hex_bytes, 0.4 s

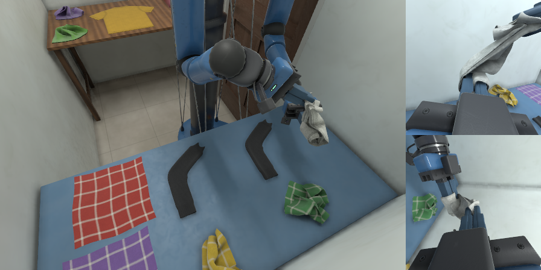R 257 324 361, 90 42 -5, 43 -90 10, 5. L 316 424 347, 0 -11 -99, -100 8 -1, 7. Base. Camera 1444, 2 79 61, 100 -2 0

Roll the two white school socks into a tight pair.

7F277583483E8207E7FFF7F97FD80381980E426FED800800800
